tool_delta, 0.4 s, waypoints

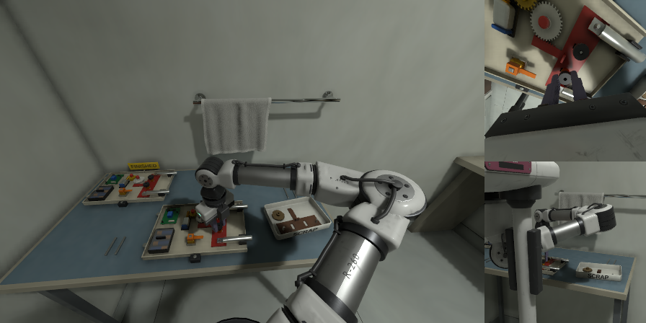R -79 481 331, 0 100 0, 69 0 72, 22. Base. Camera 520, 0 56 83, 100 0 0

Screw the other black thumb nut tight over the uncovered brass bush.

R499499502500499614490 B500500500
